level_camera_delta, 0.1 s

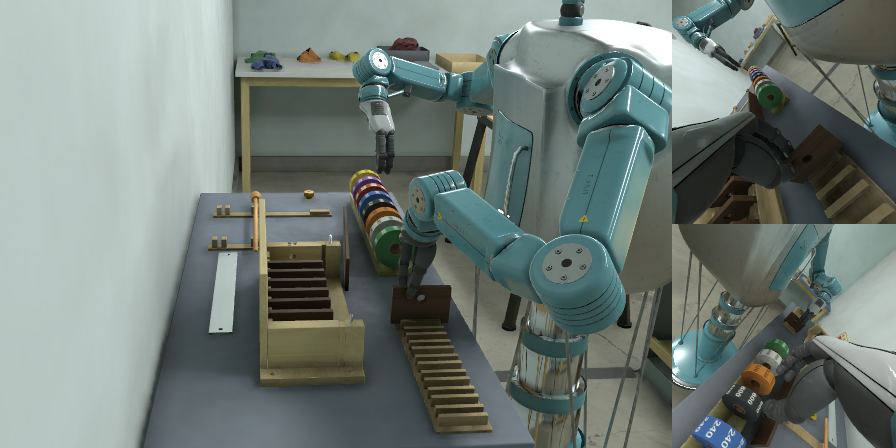R 111 427 1592, 0 100 0, 10 0 -100, 40, tips 15 19 124, 24 74 125, 6 74 125. L 139 523 1157, -13 99 -1, 10 0 -100, 7, tips 15 -36 124, 25 -57 126, 6 -58 125. Base. Camera 601, 1 34 94, 100 -3 0

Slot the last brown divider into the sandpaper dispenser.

R500500500500500500501t500501500i500500500m500501500 L500466500500500500493t502484495i498509497m500507497 B500500500
